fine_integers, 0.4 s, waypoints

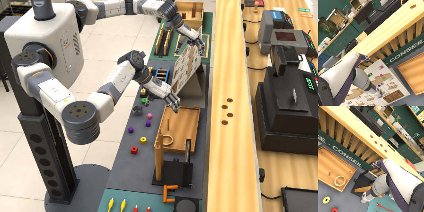R 507 -119 1091, 0 0 -100, 100 0 0, 96, tips 15 -12 123, 21 106 124, 4 106 125, -13 107 122, -28 104 102. L 582 273 1105, 0 0 -100, -100 0 0, 96, tips 15 12 123, 23 -106 124, 6 -106 125, -10 -41 80, -21 -40 83. Camera 659 -1074 1887, -13 76 -64, 99 15 -2
50711,-11867,109053,-22217,-22207,4,9600,1492,-1202,12307,2112,10564,12425,393,10632,12533,-1256,10667,12163,-2813,10436,10223,58188,27275,110546,22213,-22192,-5,9600,1510,1212,12304,2312,-10553,12429,581,-10618,12530,-1026,-4075,8017,-2114,-3950,8271

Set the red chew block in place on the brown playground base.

50652,-12284,109117,-22148,-22335,-135,9600,1492,-1200,12307,2112,10562,12425,393,10631,12533,-1256,10666,12164,-2813,10435,10223,58002,26962,110364,22208,-22194,0,9361,1515,476,12400,2416,-9605,12528,593,-9817,12530,-971,-3986,6583,-2140,-3886,6009
